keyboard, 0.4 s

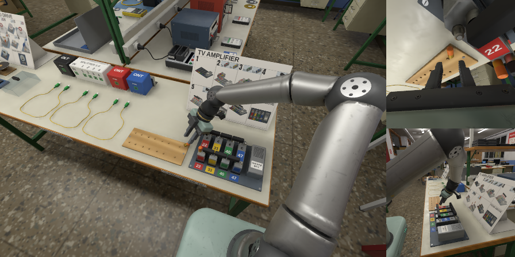R -18 614 402, -47 85 -23, 45 0 -89, 30. Camera 676, 0 81 59, 100 0 0

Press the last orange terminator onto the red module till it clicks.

> a4 f24 s3 q1 x5
